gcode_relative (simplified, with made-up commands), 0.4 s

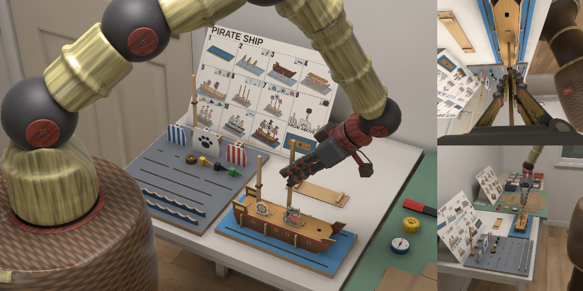R 541 -169 184, -14 63 -76, -98 -21 1, 7. Base. Camera -508 -922 1207, 59 55 -59, 67 -74 -2

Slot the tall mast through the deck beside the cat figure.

G91 G1 X0.0 Y0.2 Z-32.1 A0.0 B0.0 C0.0 S0.2
